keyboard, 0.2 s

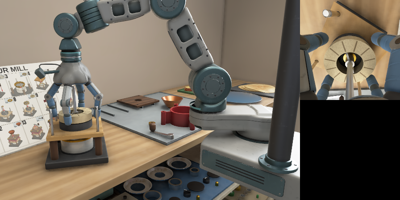R -233 256 811, 0 100 0, 4 0 100, 114, tips 0 -67 157, 67 0 157, 0 67 157, -66 0 157. Base. Camera 397, 0 26 97, 100 0 0

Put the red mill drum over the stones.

> r20 x1
